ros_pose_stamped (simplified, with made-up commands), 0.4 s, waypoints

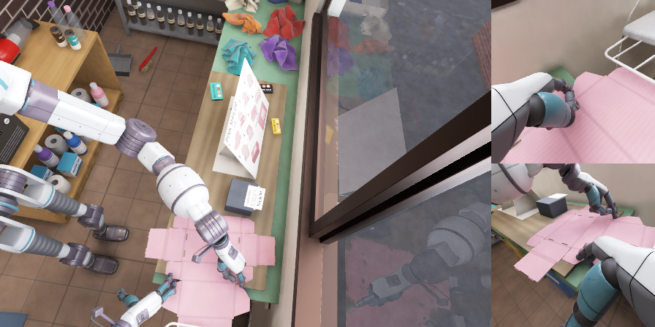R 499 -176 852, -32 53 -79, 91 41 -10, 119, tips 22 -24 146, 30 141 147, 5 141 148. L 758 -90 850, -19 -24 -95, -96 25 13, 0, tips 45 -96 117, 40 -138 149, 7 -50 80. Base. Camera 734 -185 1949, 3 44 -90, 98 14 11
right_pose: {position: {x: 0.4990, y: -0.1760, z: 0.8524}, orientation: {x: -0.527, y: -0.785, z: -0.138, w: 0.297}}
right_gripper: {position: 0.1190}
right_thumb: {thumb_x: 0.0216, thumb_y: -0.0240, thumb_z: 0.1459}
right_index: {index_x: 0.0298, index_y: 0.1405, index_z: 0.1474}
right_middle: {middle_x: 0.0054, middle_y: 0.1407, middle_z: 0.1485}
left_pose: {position: {x: 0.7575, y: -0.0900, z: 0.8500}, orientation: {x: 0.611, y: -0.777, z: 0.035, w: 0.149}}
left_gripper: {position: 0.0000}
left_thumb: {thumb_x: 0.0448, thumb_y: -0.0961, thumb_z: 0.1174}
left_index: {index_x: 0.0398, index_y: -0.1381, index_z: 0.1492}
left_middle: {middle_x: 0.0074, middle_y: -0.0501, middle_z: 0.0800}
base: {forward: 0.0000, left: 0.0000, turn_left: 0.000}

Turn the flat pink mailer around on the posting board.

right_pose: {position: {x: 0.4489, y: -0.1815, z: 0.8513}, orientation: {x: -0.527, y: -0.784, z: -0.137, w: 0.299}}
right_thumb: {thumb_x: 0.0219, thumb_y: -0.0244, thumb_z: 0.1452}
right_index: {index_x: 0.0298, index_y: 0.1406, index_z: 0.1470}
right_middle: {middle_x: 0.0058, middle_y: 0.1409, middle_z: 0.1478}
left_pose: {position: {x: 0.7075, y: -0.1048, z: 0.8462}, orientation: {x: 0.610, y: -0.778, z: 0.031, w: 0.151}}
left_thumb: {thumb_x: 0.0448, thumb_y: -0.0960, thumb_z: 0.1175}
left_index: {index_x: 0.0397, index_y: -0.1337, index_z: 0.1503}
left_middle: {middle_x: 0.0074, middle_y: -0.0501, middle_z: 0.0799}
base: {forward: -0.0001, left: 0.0000, turn_left: 0.000}
